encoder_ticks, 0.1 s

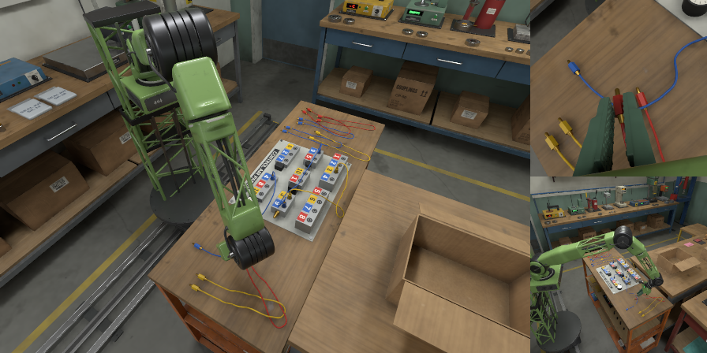R joints 13 65 82 -3 69 -1, 826 -192 91, -59 9 -81, 17 99 -2, 13. Torso joints 816. Base. Camera 1244 -409 883, -51 45 -73, 66 75 0
2198,2786,2984,2014,2835,2034,13,816,0,0,2048

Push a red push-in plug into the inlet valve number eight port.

2180,2722,3061,2009,2694,2041,0,815,0,0,2048
